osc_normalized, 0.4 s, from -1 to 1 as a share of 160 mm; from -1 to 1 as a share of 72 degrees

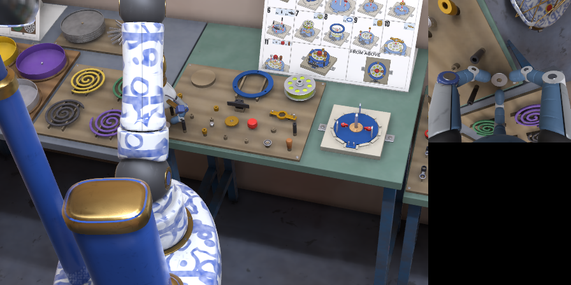R 462 36 13, 1 -1 -100, -27 96 -1, 36, tips 0 -25 133, 23 13 132, -23 13 133. Base. Camera -878 -301 1317, 69 11 -71, 5 -99 -10

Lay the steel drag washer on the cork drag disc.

[0.002, -0.001, -0.023, 0.000, 0.000, 0.000, 0.68, 0.000, 0.014, 0.000, -0.027, -0.014, 0.000, 0.025, -0.020, 0.000, 0.000, 0.000, 0.000]
